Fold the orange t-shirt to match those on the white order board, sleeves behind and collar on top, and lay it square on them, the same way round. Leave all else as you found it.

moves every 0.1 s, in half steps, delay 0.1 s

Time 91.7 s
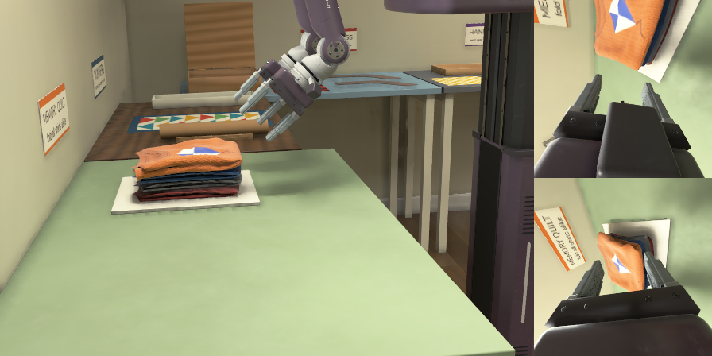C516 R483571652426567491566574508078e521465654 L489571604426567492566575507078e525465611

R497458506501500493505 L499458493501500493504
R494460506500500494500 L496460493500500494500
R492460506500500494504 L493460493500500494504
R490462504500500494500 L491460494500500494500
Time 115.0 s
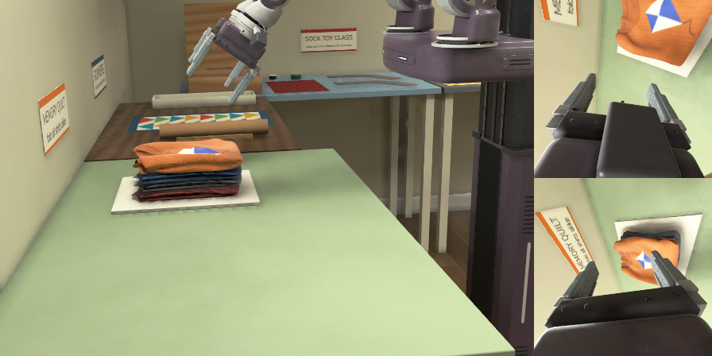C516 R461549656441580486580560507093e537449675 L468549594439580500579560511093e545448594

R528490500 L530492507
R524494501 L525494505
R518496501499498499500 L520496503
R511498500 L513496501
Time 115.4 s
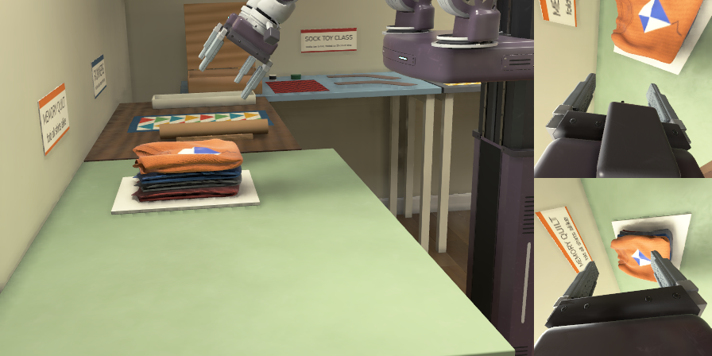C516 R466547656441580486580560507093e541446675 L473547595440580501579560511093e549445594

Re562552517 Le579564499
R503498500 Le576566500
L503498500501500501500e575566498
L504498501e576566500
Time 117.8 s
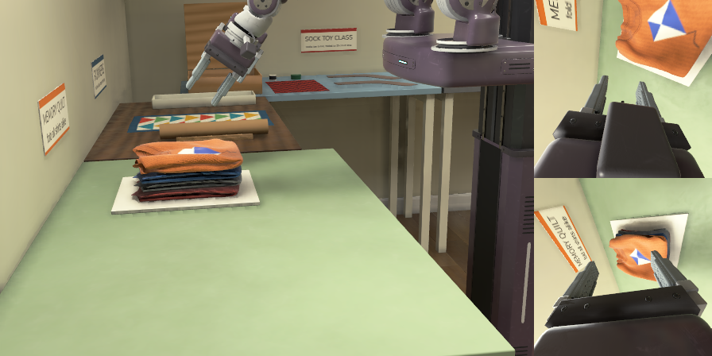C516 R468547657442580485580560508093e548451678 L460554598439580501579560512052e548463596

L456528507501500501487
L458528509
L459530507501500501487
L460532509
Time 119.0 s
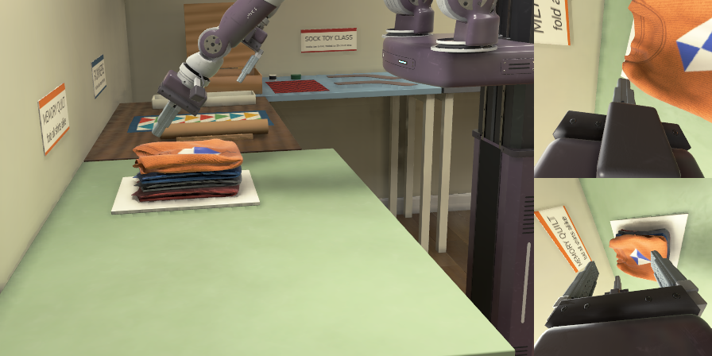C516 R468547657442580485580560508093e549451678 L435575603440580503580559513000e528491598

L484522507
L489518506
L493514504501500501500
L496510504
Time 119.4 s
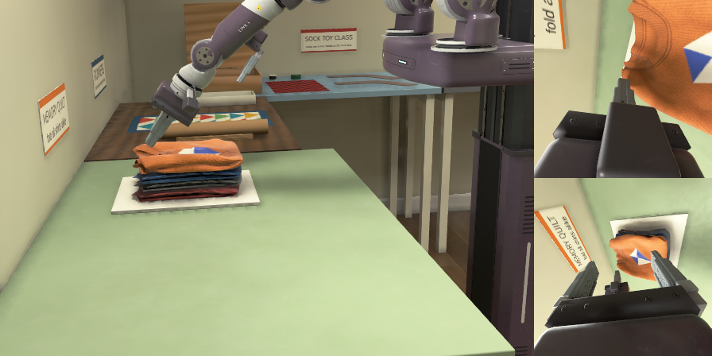C516 R468547657442580485580560508093e549451678 L431581605440580503579559513000e525498599

L497506503
L501502501
hold
L503498500
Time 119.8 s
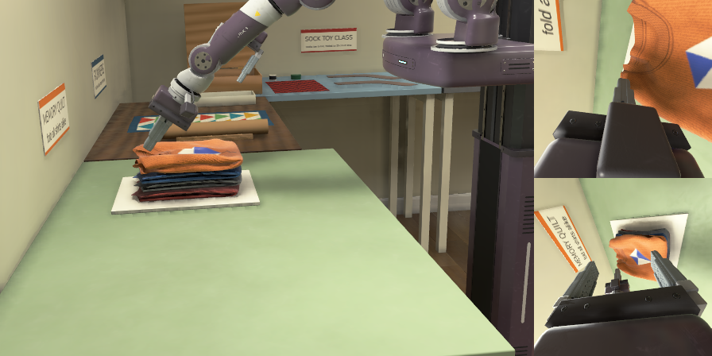C516 R468547657442580485580560508093e549451678 L430582606440580503579560513000e524500599

hold
hold
L501502501
L501506501
L503508500
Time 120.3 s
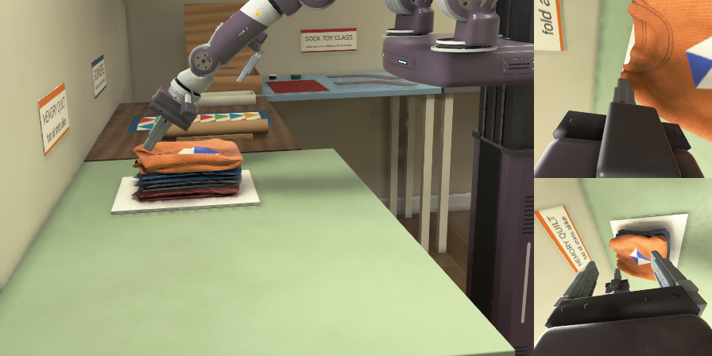C516 R468547657442580485580560508093e549451678 L430583606440580503579560513000e524501599

L506508497
L504508496
L503510494
L503510494
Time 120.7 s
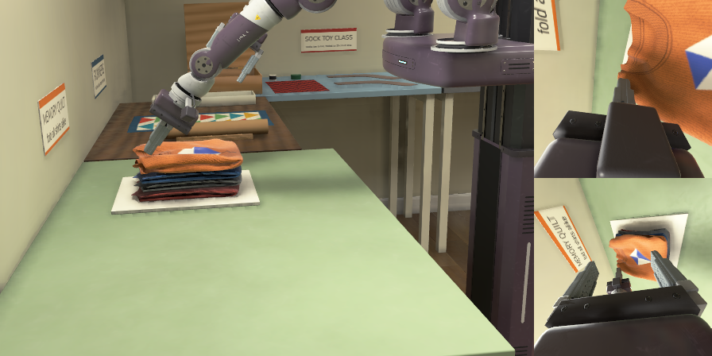C516 R468547657442580485580560508093e549451678 L430585605440580503579560513000e524502599

L504508496
L504508496
L503508494
L501508496
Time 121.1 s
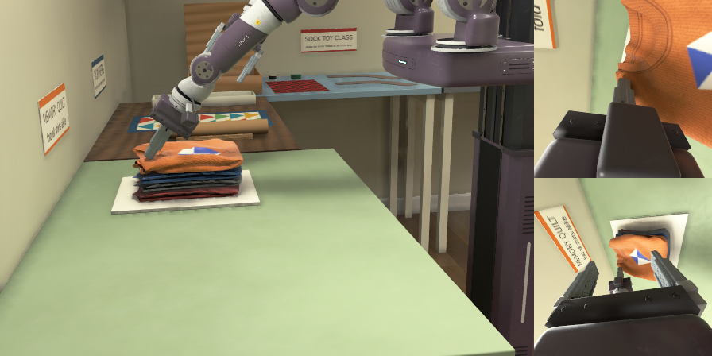C516 R468547657442580485580560508093e549451678 L430587604440580503579560513000e524504599

L501508496
L503508494
L503508494499500499500
L504508496
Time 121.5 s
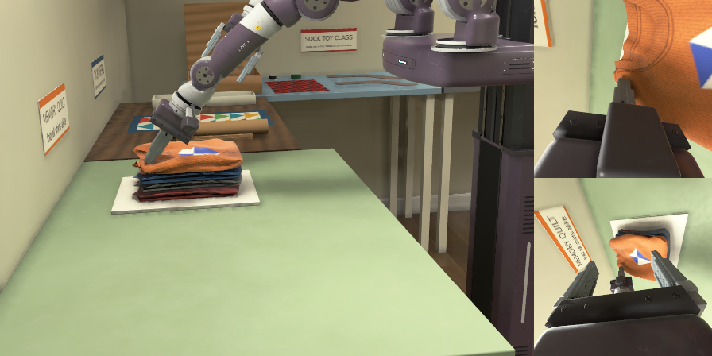C516 R468547657442580485580560508093e549451678 L430589603440580503579560513000e524506598

L504508496
L504506496499500501500
L503502497
hold
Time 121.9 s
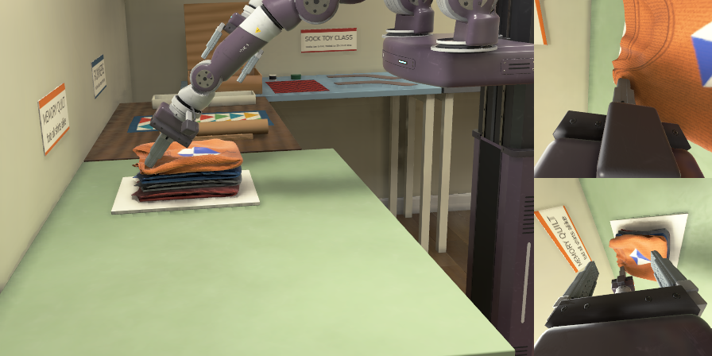C516 R468547657442580485580560508093e548451678 L430591602440580503579559513000e524507598

L503500500
hold
Re490494499
L503496500
L503490500501500499500
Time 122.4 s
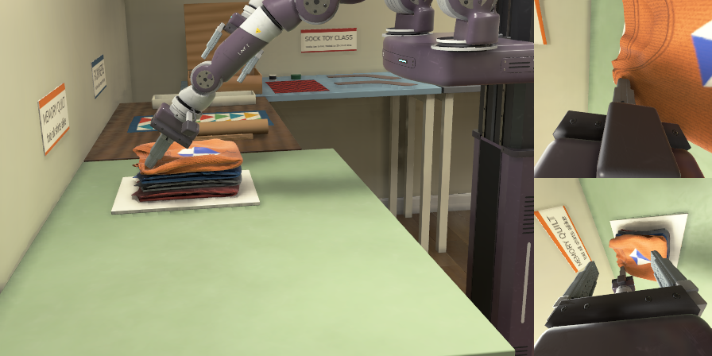C516 R468547657442580485580559508093e548450677 L430591602440580502579560513000e524508598

L503484500
L504476499
L507472499
L507468499
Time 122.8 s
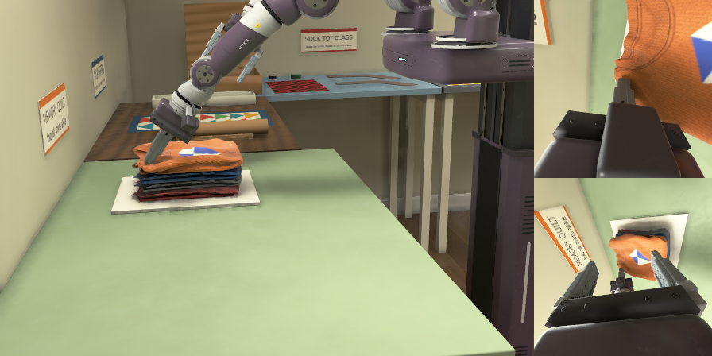C516 R468547657442580485580560508093e548450677 L431589602440580503580559513000e524505597

L510464499
L514462497
L517458497
L520456497500500500514
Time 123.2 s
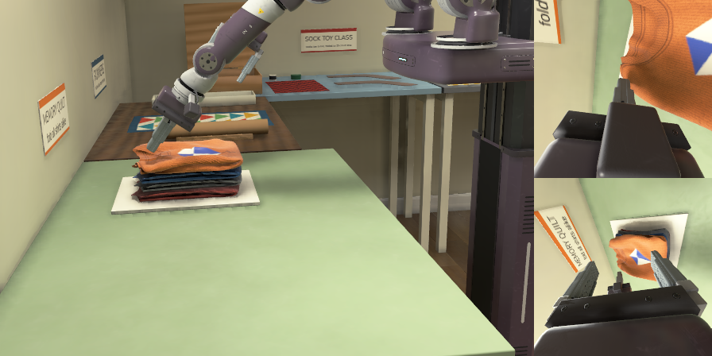C516 R468547657442580485580559508093e548450677 L433581602440580503579559513000e525497597

L524454496500500500507
L527454496499500499503
L531454494
L534456497499500499524
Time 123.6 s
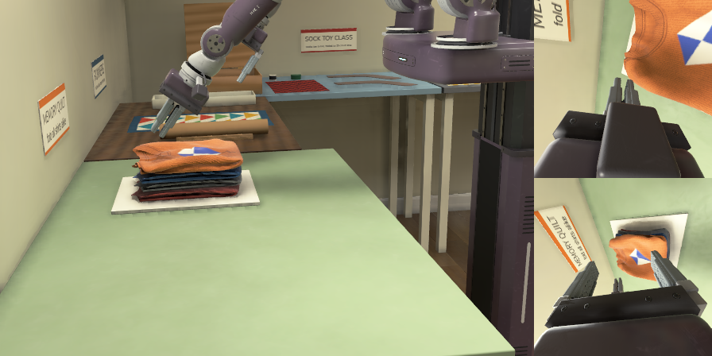C516 R468547656442580485580559508093e548450677 L437572601440580503580559513015e528487597

L538458496
L538458496500500500521
L541458495
L544460495500500500519
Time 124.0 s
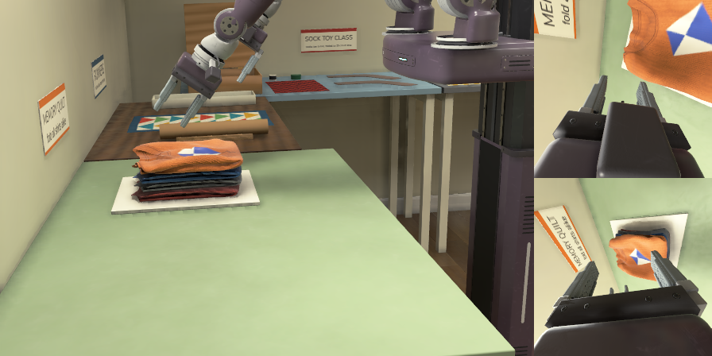C516 R468547656442580485580559508093e547450677 L444565600440580502579559513054e534476596

L548462494
L548464494499500499514
L551464494
L554466494500500497506
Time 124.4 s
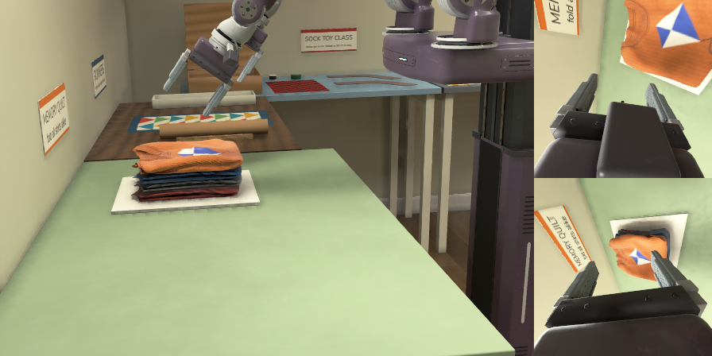C516 R468547656442580485580559508093e547450677 L453557599439580502579560512087e542466596

L555470495
L552472495
L548478497500500500500
L544480495
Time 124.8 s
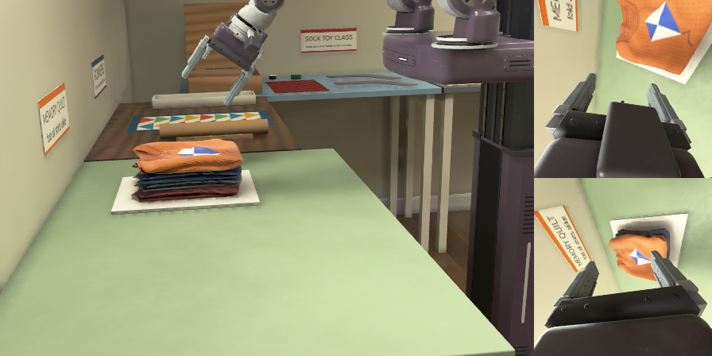C516 R468547656442580485580559508093e547450677 L465550598440580502579559513093e550458595

L540486497
L535488498
L528490497
L523492497
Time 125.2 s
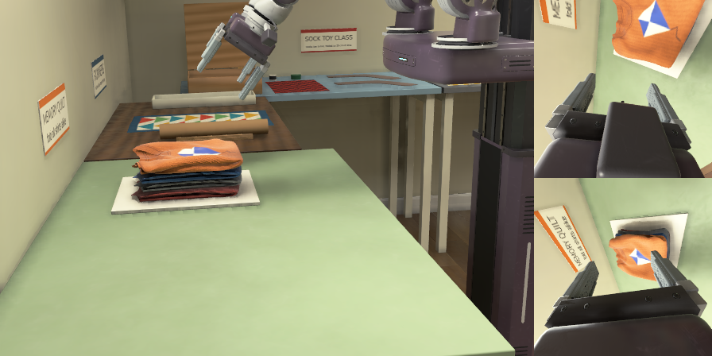C516 R468547656442580485580559508093e547450677 L472548597440580502579560513093e558454595

L516496498
hold
hold
hold
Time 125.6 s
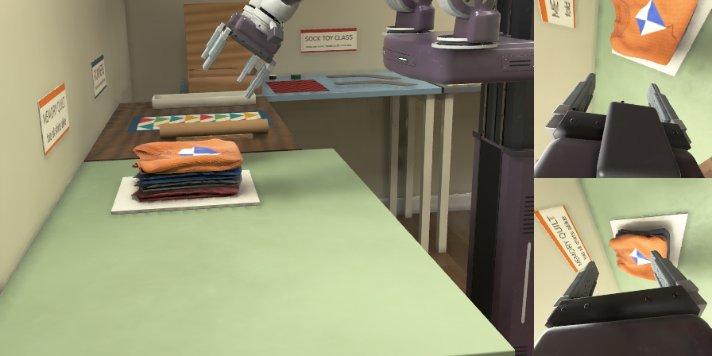C516 R468547656442580485580560508093e547450677 L475547597440580502580559513093e561454595

hold
hold
hold
hold
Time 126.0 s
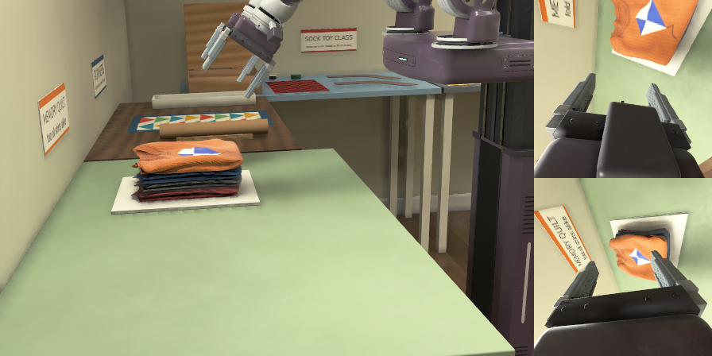C516 R468547656442580485580560508093e547450677 L475547597440580502580559513093e561453595

hold
hold
hold
hold
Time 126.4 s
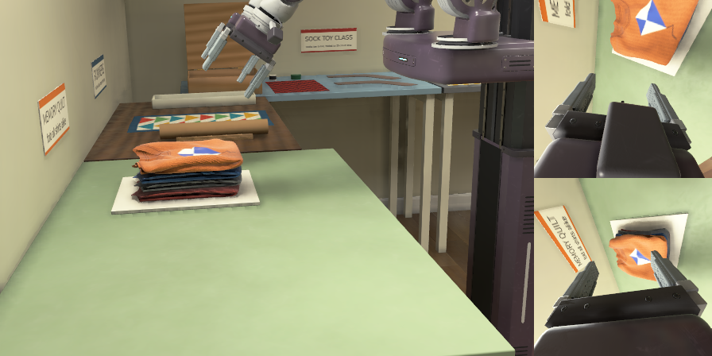C516 R468547656442580485580560508093e547450677 L475547597440580502580559513093e561453595

done
